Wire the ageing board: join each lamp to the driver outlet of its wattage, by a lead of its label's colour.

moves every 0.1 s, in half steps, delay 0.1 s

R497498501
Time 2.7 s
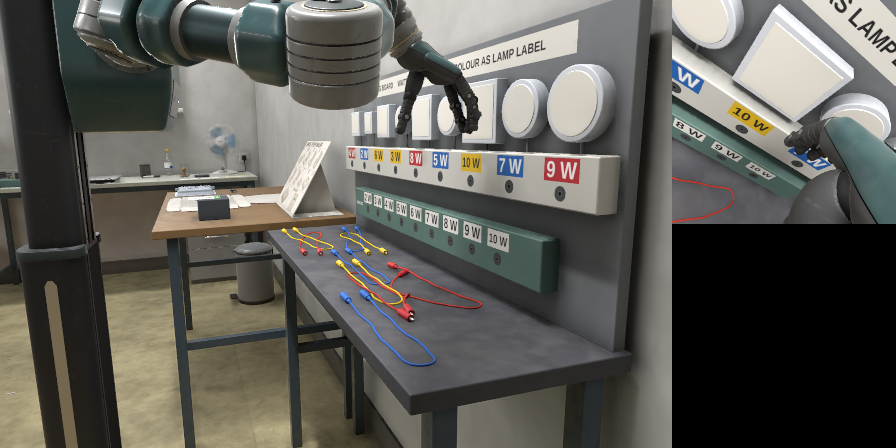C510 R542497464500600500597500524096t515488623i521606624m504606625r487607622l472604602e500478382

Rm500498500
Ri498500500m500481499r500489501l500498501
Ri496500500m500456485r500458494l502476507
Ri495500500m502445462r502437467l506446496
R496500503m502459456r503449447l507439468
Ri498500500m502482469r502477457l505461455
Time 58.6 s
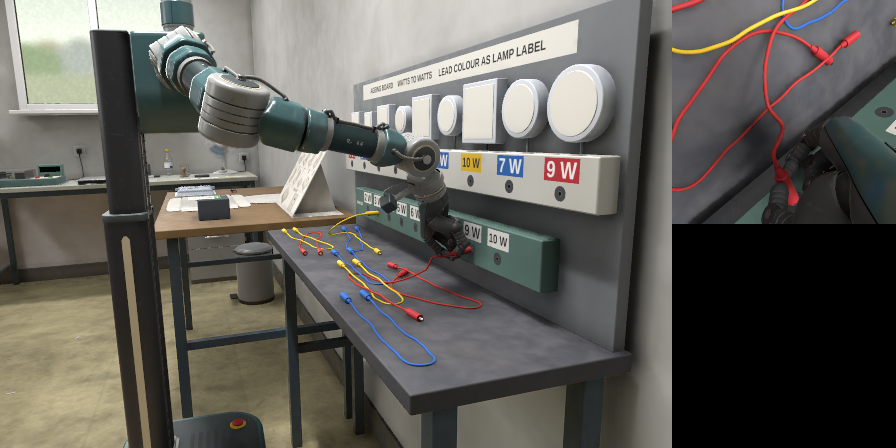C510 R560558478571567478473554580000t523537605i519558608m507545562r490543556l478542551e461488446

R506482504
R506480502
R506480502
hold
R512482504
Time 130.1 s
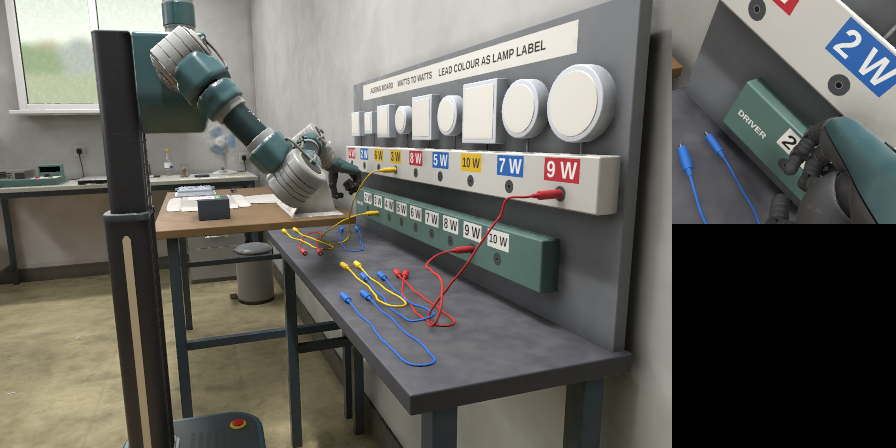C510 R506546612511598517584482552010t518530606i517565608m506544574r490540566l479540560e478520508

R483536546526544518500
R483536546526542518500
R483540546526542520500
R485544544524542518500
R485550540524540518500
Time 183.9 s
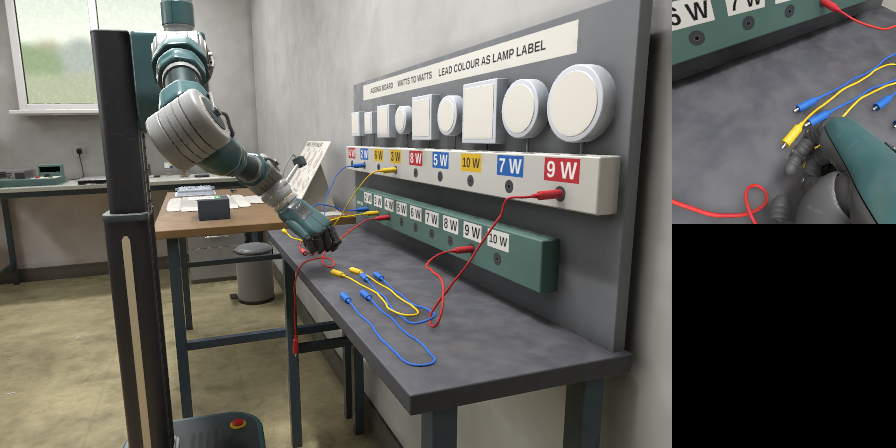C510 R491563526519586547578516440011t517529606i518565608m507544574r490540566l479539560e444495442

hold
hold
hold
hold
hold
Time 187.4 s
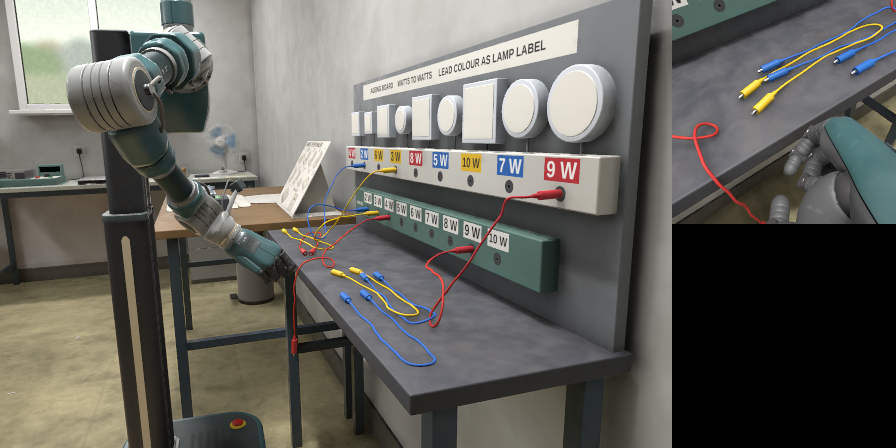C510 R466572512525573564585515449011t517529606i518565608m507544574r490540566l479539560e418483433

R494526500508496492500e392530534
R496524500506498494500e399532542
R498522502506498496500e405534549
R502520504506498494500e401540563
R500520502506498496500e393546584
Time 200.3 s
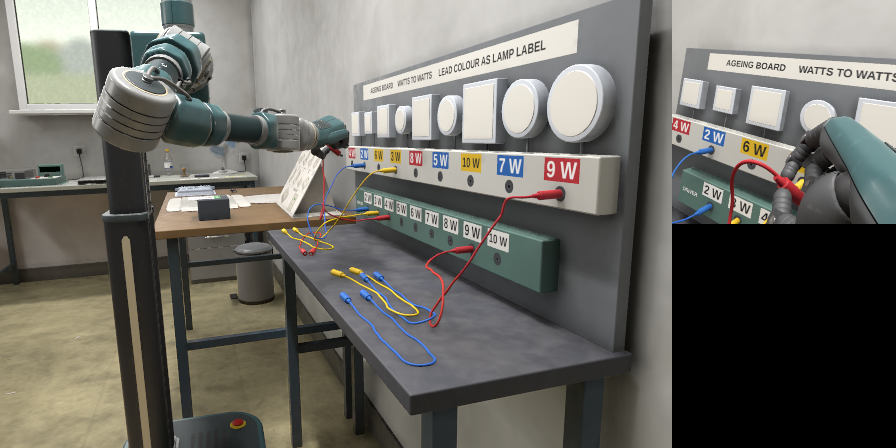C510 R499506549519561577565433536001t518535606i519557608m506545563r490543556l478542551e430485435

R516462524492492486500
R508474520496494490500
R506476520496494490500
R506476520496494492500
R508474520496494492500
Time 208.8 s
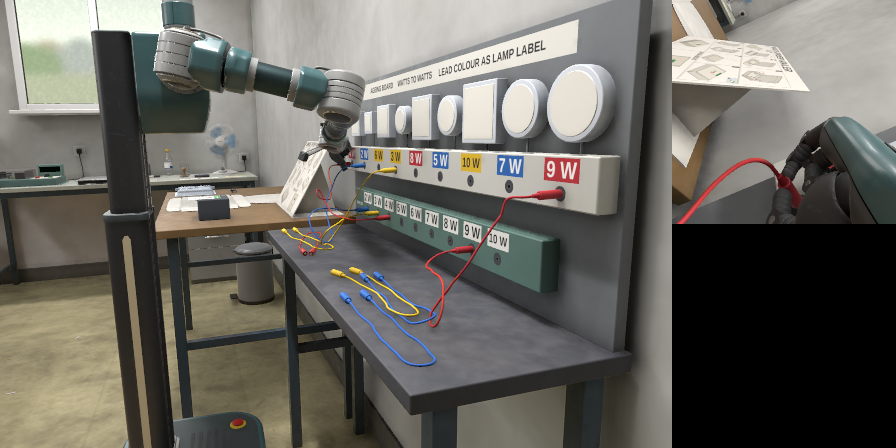C510 R505525650539574555474451583001t518535606i519557608m506545563r490543556l478542551e503478525

R514496498500502500500
R516496498
R518498498
R520498500
R522498500
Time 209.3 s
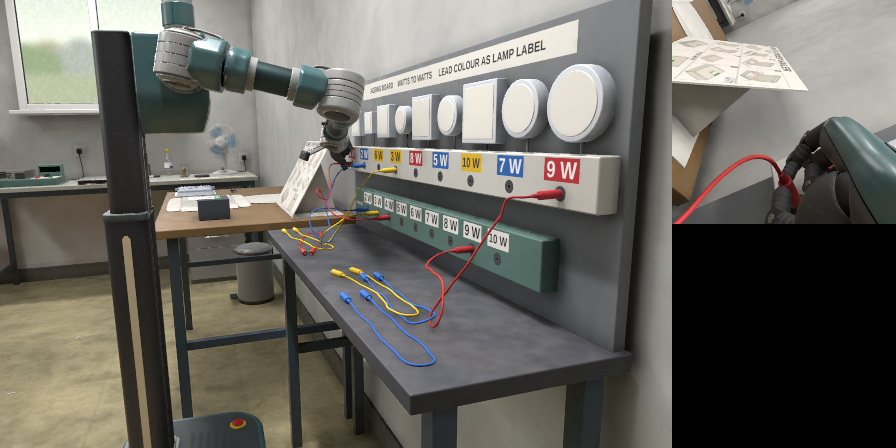C510 R506524651538574555474451583000t519536605i519557607m506545563r490543556l478542551e504478525

R522498500
R524500498502504496500t500521489
R524500498502508492500
R526500498502510488500
R524500498504510488500
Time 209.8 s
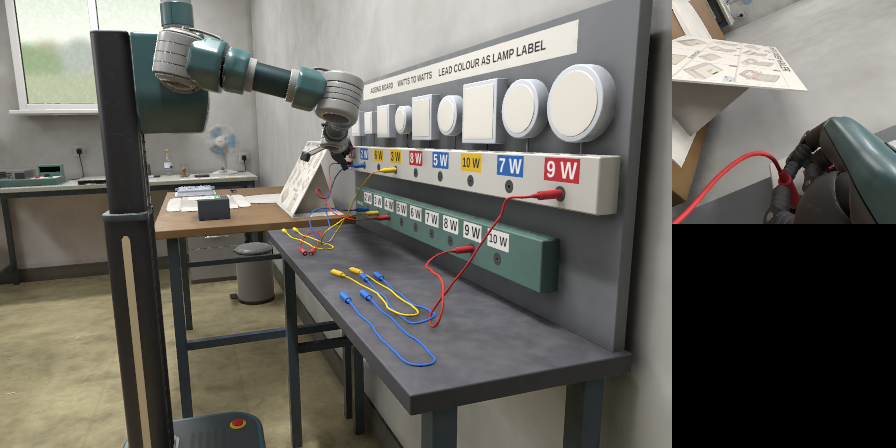C510 R507524651540572556473451583000t520536605i519557607m506545563r490543556l478542551e503479525

R524498498504508490500
R524498498
R524498498500506498500t501522487i505478485
hold
hold
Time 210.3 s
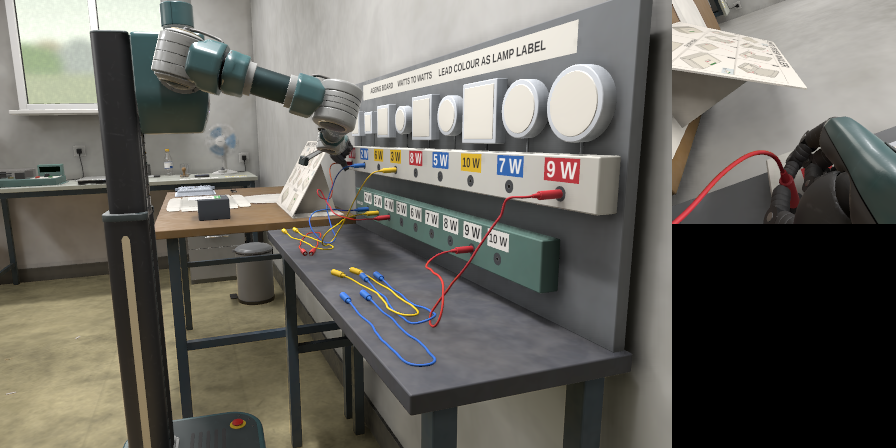C510 R507524651546569556473451583000t520536604i519557607m506545563r490543556l478542551e502483524

R516498494
R510498492
R508498494e494518490
R510498494i505477483e488538488
Re482550488
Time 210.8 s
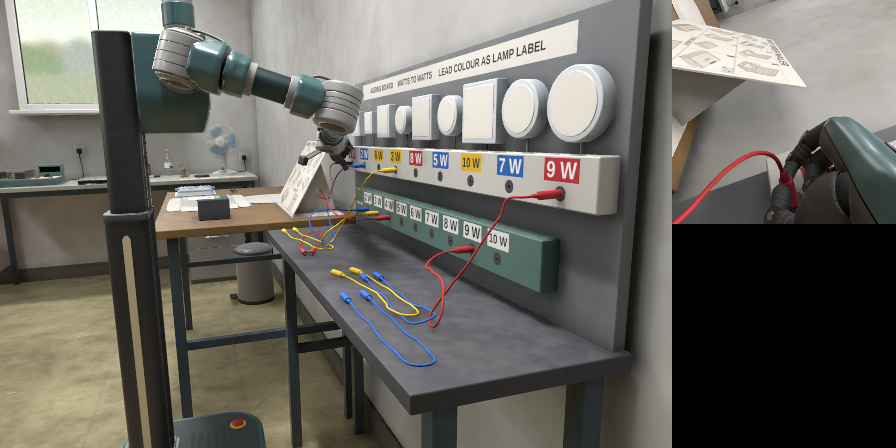C510 R507524651547569555474451583000t520537605i519557608m506545563r490543556l478542551e502485524

Re480550488
R512498494500502498500e478550490
Re474552492
Re472552496
Re468552498
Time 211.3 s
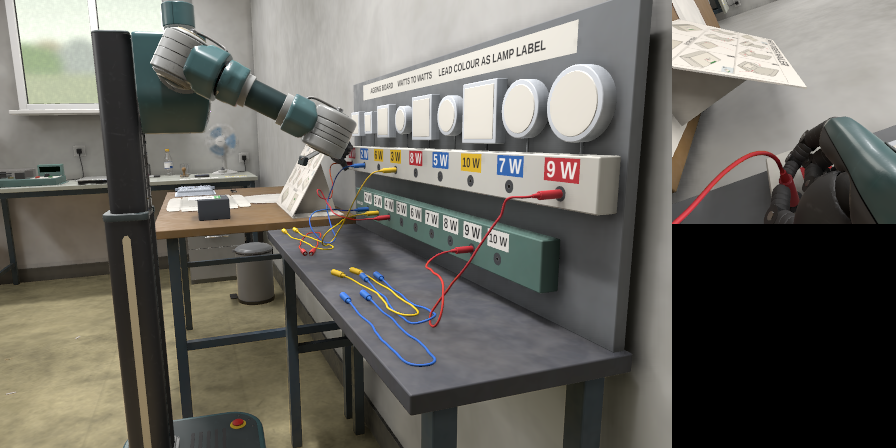C510 R507524651547569555473451583000t520537605i519557608m506545563r490543556l478542551e496498522

Re464552503
R512500494e460554505
Re456554509
Rt500514492i503484490e460546511
R512500494t500504498i501495498
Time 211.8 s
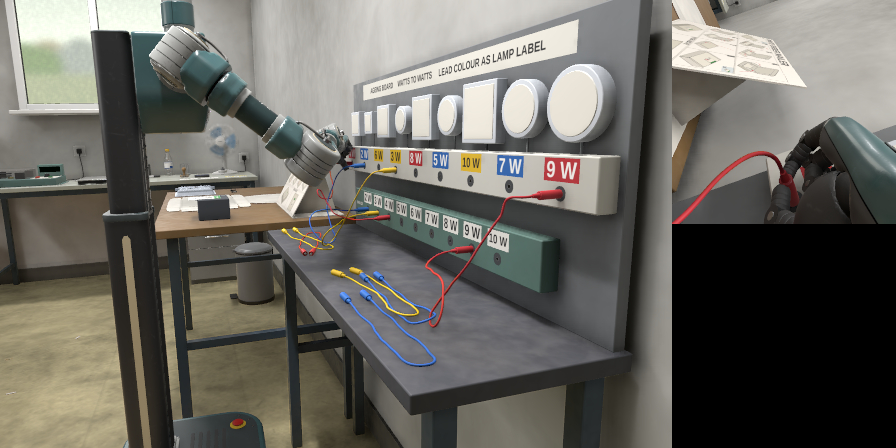C510 R507524651547569556473451583000t520537605i519557608m506545563r490543556l478542551e486512523

Rt500499500i500500501
Rt500499500i500501500e504494498
Rt500498500i500501499
Rt500497502i500501499
Rt499494501i499505499m500499503r500499502l500499502
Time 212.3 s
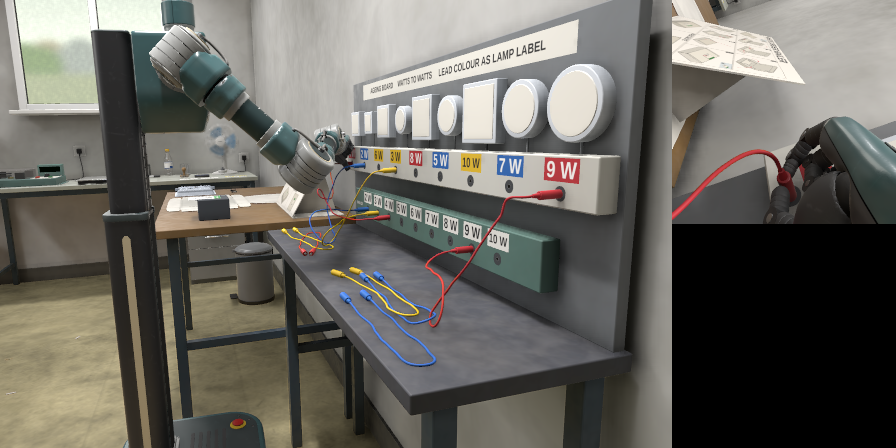C510 R508524650548568555474451583003t520535605i519561609m506545563r490543556l478542551e483515523

Rt498495501i498505499m500500506r500500504l500498506
Rt498497500i499504499m500500506r500499503
Ri500501500m500500506r500498506l501497506
Rt499500500i500499500m500499505l500499508
Rm500499504r500499505l500500507
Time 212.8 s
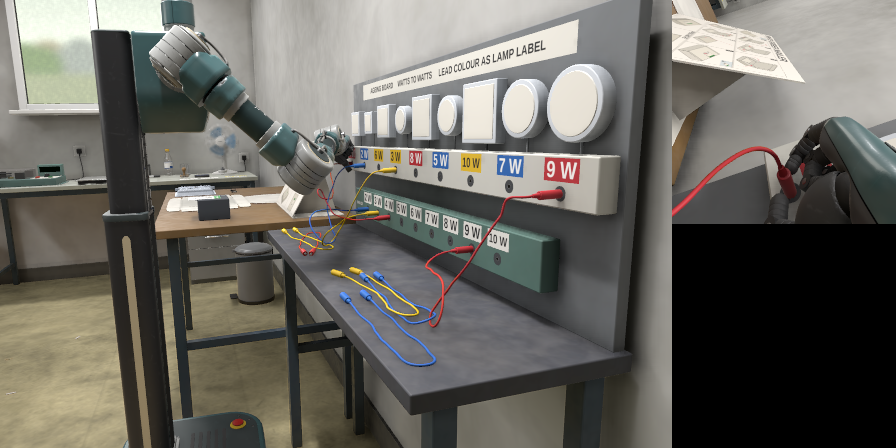C510 R508524650548568555474451583011t518530606i518566608m506544570r490541561l479539556e483515523

R498494498498500502500m500500502r500500502l499502506
R490480484m500500501r500500501l499502505
R477468466498502506500
R461466443498504512500l500501500
R451472423496508518500l501500498
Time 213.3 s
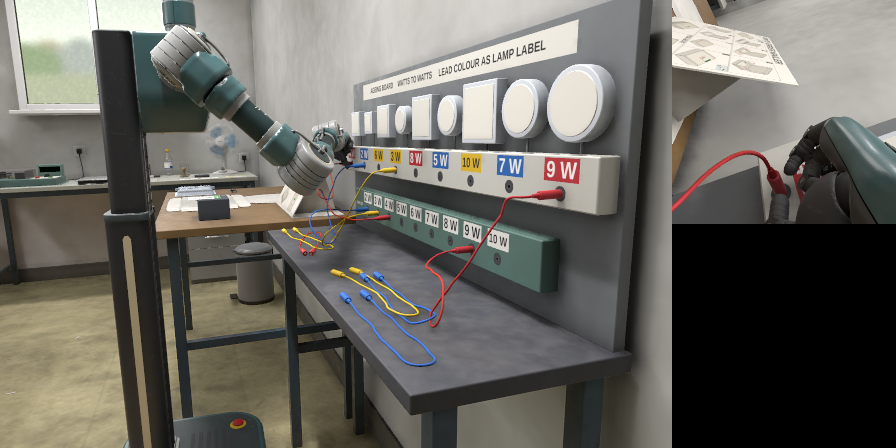C510 R507520646548569555475451584010t518529606i517565608m506543574r490540566l478539564e483516520

R447478405494510522500l501500497e471528436
R448484395494512526500e467526428
R454492389494512528500l500500498
R464500387494512530500
R478508384492512530500l500500499
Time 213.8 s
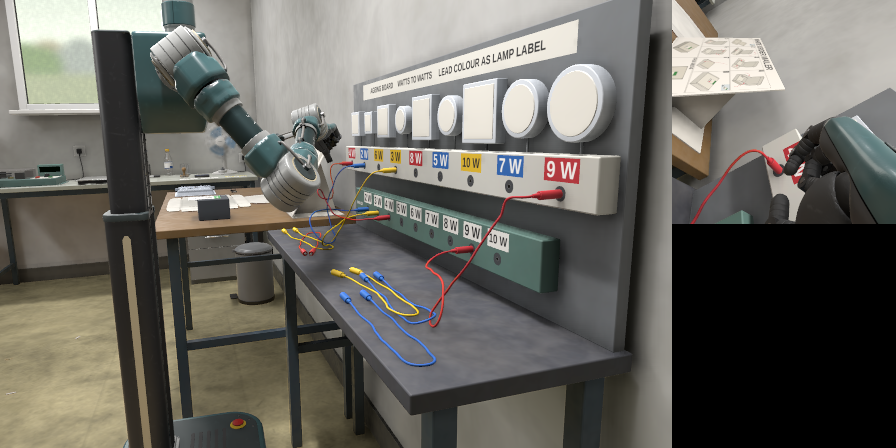C510 R494515621537579548493451587010t518530606i517565608m506543574r490540566l479540561e475522502

R492516382492514530500l500499499
R504524382494514528500
R512530384494512528500
R518534386494512528500
R522534388494512528500
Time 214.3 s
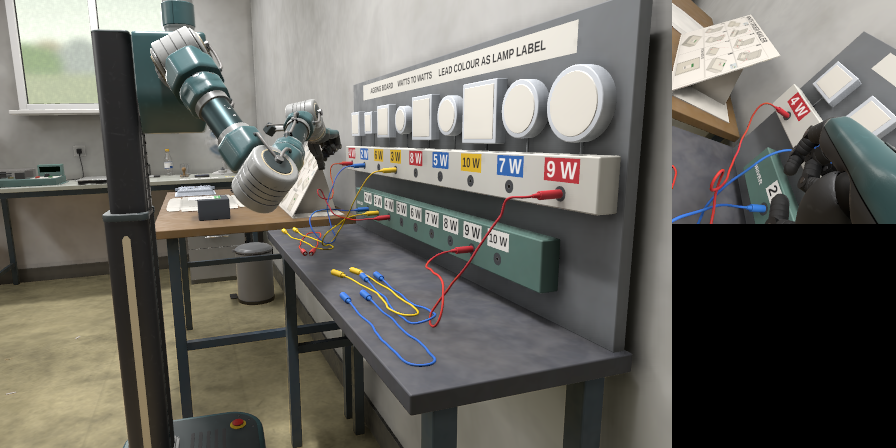C510 R492520589520589540517456588009t518530606i517565608m506543574r490540566l478539560e466516472

R524534388494512528500
R524536388494512526500
R526540390494512526500
R528542392494512528500
R532546394494514528500
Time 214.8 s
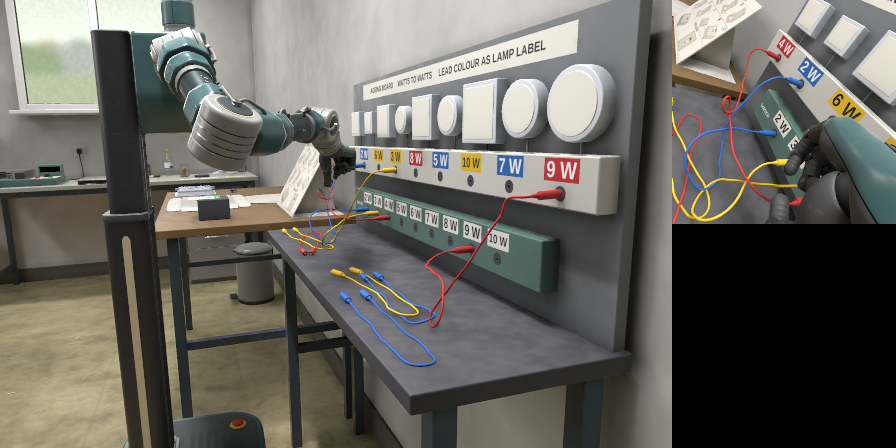C510 R498530558500594535536467587009t518530606i517565608m506543574r490540566l478539560e456494446

R534550395494514528500
R535556399494512528500
R537560401494512528500
R541562403494512526500
R541564409494512526500
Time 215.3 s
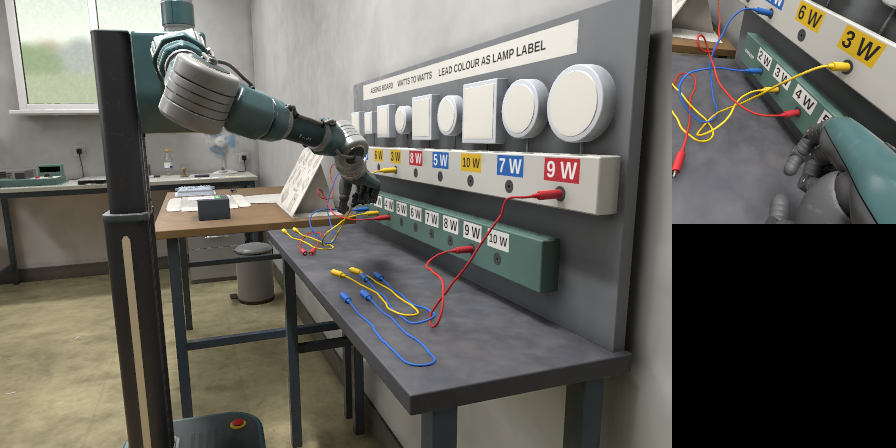C510 R507545529480593532553483583009t518530606i517565608m506543574r490540566l478539560e450482438

R535570417494512526500
R527572434494510522500
R511566462496506516500
R498554488498504508500
R496528500498502502500
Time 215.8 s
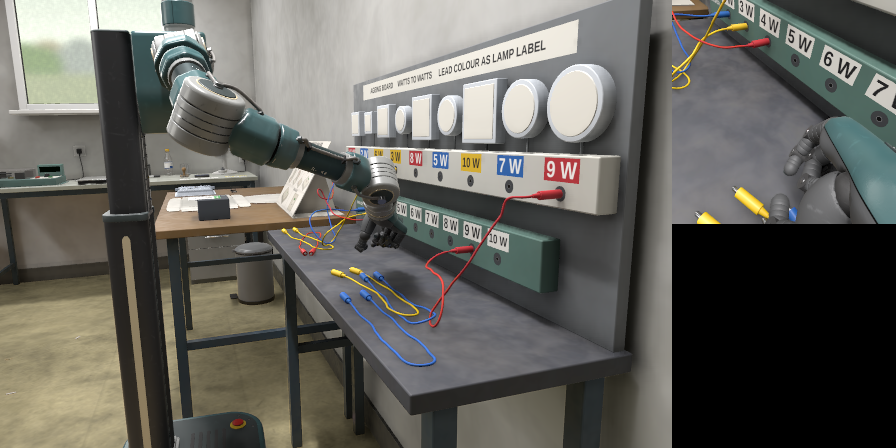C510 R515563510463588531563499578009t518530606i517565608m506543574r490540566l478539560e451491442

hold
R498498502
hold
R496502504
R490514508
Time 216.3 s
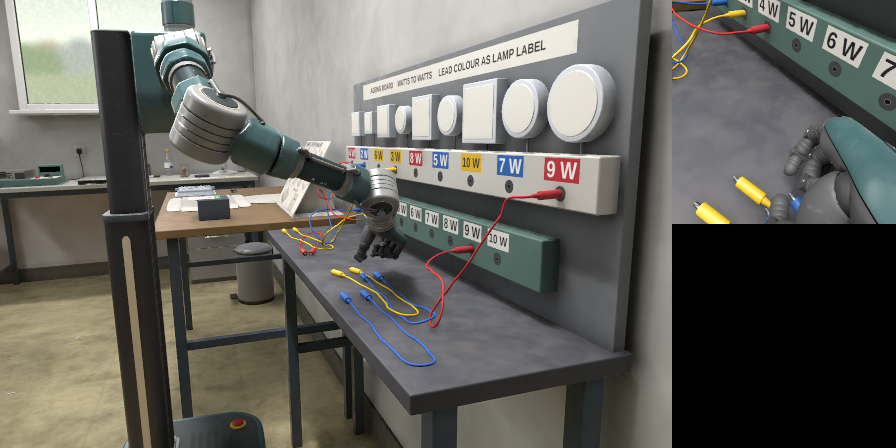C510 R515567509462587531563500577009t518530606i517565608m506543574r490540566l478539560e451493443

R482528514
R478534518
R480534516
R486528512
R492522508
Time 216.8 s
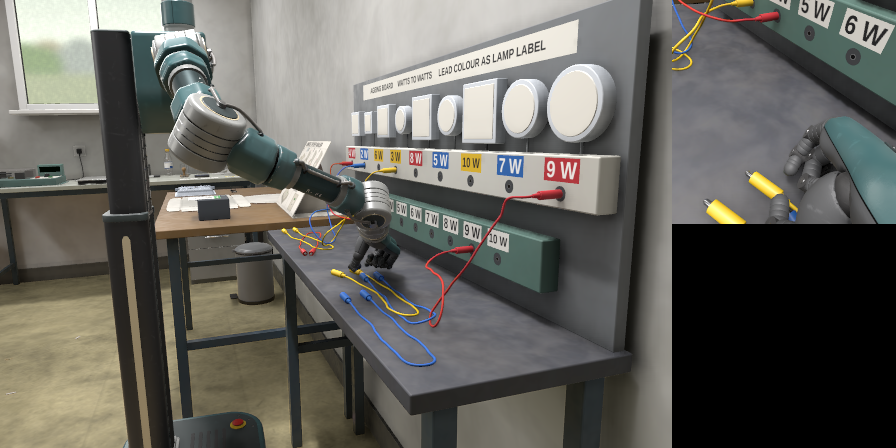C510 R511573513463587531563500578009t518530606i517565608m506543574r490540566l478539560e450497445

R494518506
R492520504r500500502
Ri501496500
Ri501495500
R490516498500500506500i501495500
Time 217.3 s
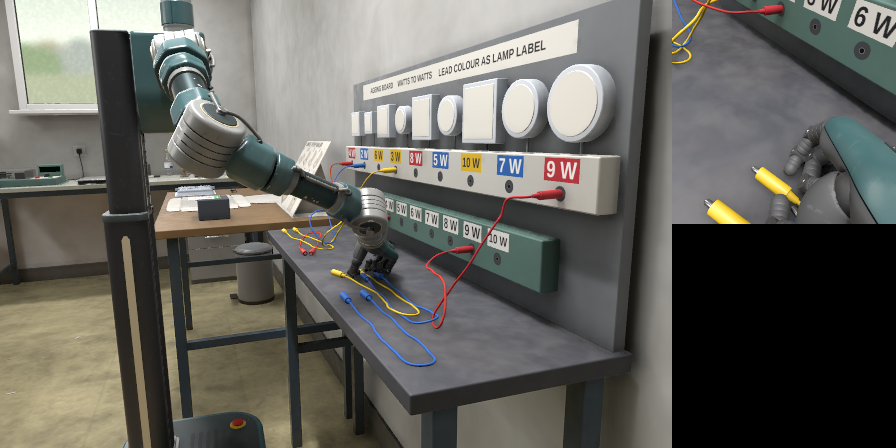C510 R511576514464588531563499577010t518529606i517565608m506543574r490540563l478539560e450499446

Ri500495500
Ri500495500
Ri501495500
Ri501495500
Ri501495499
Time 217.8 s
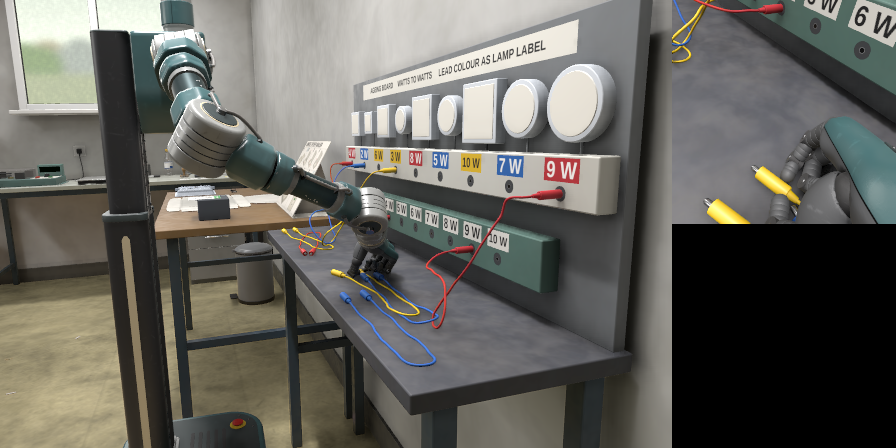C510 R511576514465589530563499577005t518530606i519556608m506543574r490540563l478539560e450498446

Rt500503499i500498498r500500503
Rt500506498i500496497m500500498r500501501l501501498
Rt501508497i501494496m500500497r500501498l501501497
Ri501493496m500500497r500501498
Rm500500497r500501498l501501497
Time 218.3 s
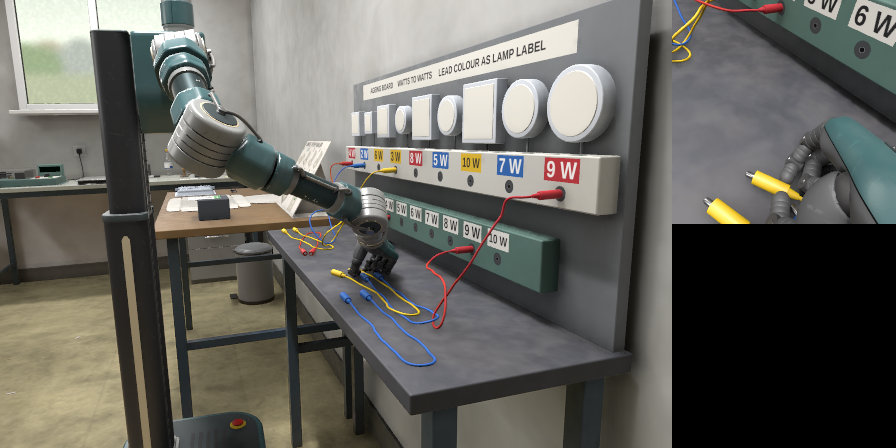C510 R511576514465588530563499577002t518532606i519555608m506543573r490541562l479539559e450499446

R488514496t500505497m500500497r500501498
Rm500500497r500501498l500500498
Ri502492495m500500497r500501498l500500498
R490512496
Rt499503498m500500497r500500499l500501498
